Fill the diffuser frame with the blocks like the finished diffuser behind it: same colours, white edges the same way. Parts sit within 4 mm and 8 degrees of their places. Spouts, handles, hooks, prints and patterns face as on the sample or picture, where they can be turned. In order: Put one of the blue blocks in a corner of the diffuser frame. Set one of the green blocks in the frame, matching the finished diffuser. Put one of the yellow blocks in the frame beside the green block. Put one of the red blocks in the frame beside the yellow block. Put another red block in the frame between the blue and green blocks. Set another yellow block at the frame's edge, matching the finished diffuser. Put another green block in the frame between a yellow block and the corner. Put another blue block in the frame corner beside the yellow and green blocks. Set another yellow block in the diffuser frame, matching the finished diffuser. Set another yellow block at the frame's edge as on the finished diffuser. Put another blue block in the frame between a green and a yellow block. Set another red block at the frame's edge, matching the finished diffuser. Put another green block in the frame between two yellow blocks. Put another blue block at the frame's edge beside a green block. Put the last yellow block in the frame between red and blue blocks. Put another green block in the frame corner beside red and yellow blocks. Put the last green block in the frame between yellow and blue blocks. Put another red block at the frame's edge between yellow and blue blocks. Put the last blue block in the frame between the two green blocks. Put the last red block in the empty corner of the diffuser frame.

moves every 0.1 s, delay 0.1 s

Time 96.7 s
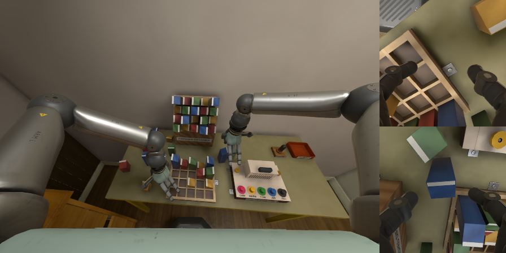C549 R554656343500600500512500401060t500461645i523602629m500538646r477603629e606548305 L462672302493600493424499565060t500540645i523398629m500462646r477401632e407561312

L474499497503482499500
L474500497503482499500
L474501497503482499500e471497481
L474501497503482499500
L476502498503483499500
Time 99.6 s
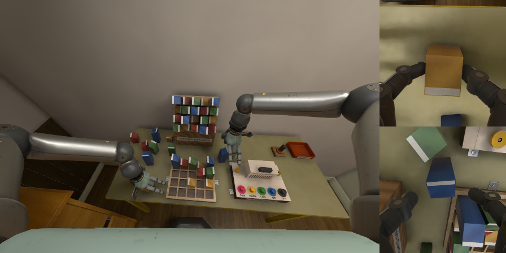C549 R554655343500600500512500401060t500461645i523602629m500538646r477603629e607548305 L440685301499600500401499514037t500529645i523398630m500474646r477401633e380570292

L500493500t500483495i500504503m500526491r500502502
L500485499t500477492i500506505m500535485r500506505
L500479498i500506505m500533486r500508507
L500478499t500476492i500505503m500533486r500508506
L501481499i500504502r500507505
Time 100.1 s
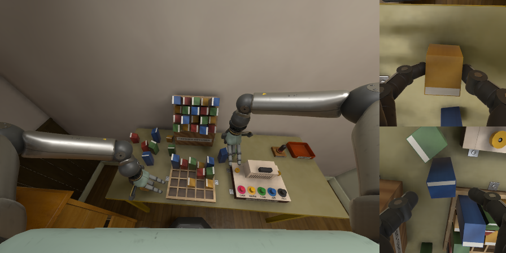C549 R554656343500600500512500401060t500461645i523602629m500538646r477603629e606548305 L440679301499600500401499514034t500528644i523406637m500476646r477403634e379567291

L501489499i500503502
Li500506504r500501501
Li500507504m500534485
Li500504503
hold
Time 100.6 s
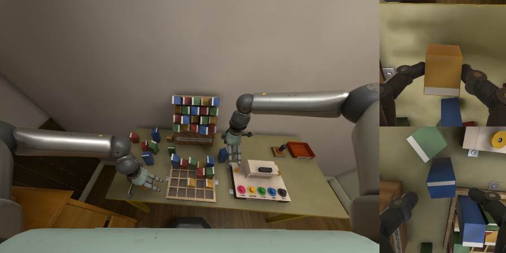C549 R554655343500600500512500401060t500461645i523602629m500538646r477603629e606548305 L440674301499600500401499514034t500527644i523414642m500475646r477412641e378564291

L504498498500503499500i500502501
L508498498500506499500i500498498
L514497497500511500500
L519496496500516500500i500500499
L521495497500518500500i500504502e520498518
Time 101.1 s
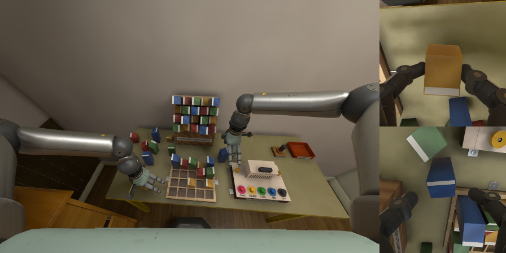C549 R554655343500600500512500401060t500461645i523602629m500538646r477603629e607548306 L443674300499600500403499524034t500527644i523415642m500475646r477411640e380565293

L521495497501519500500i500506503e521497518
L522495496501519500500i500506503
L522495495500519500500
L522495495500519500500
L522495495500519500500
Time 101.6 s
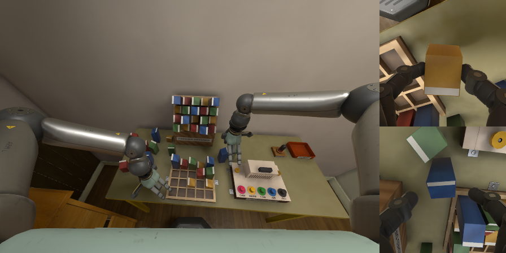C549 R554655343500600500512500401060t500461645i523602629m500538646r477603629e606548305 L455671299499600501417499556034t500527644i523421644m500475646r477411640e390564303

L521495496500518500500
L521495496500518500500
L522496495500519500500
L521496495500519500500
L521495496500518499500e523495510
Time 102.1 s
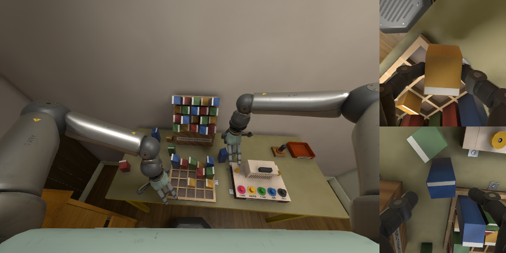C549 R554655343500600500512500401060t500461645i523602629m500538646r477603629e606548305 L467669297500600501443499582034t500527644i523421645m500475646r477411640e403564310

L521495496500518499500
L521495496500519500500
L521495496500519500500
L521496496500518500500
L520497496500518500500
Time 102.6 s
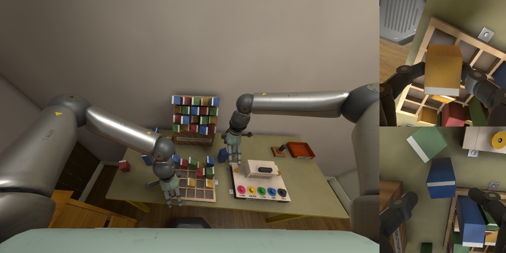C549 R554656343500600500512500401060t500461645i523602629m500538646r477603629e606548305 L478667295500600500476500597034t500527644i523421645m500475646r477411640e416562316

L519500496500517500500
L518505496500515500500
L513516496500511499500
L506525498500506499500
L501523499500503500500
